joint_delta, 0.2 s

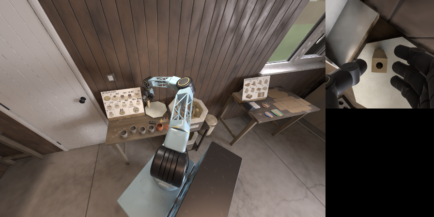R joints 72 80 65 75 105 -57 -83, 738 -534 168, 21 -4 -98, -15 -99 0, 43, tips 0 -34 176, 30 32 178, 0 32 178, -30 32 178. Torso joints 678. Base. Head -52 46. Camera -11 139 1031, 43 -55 -72, -79 -61 0

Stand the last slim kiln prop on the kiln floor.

R499511491501490512506501t500499500i500500500m500500500r500500500 B500500500
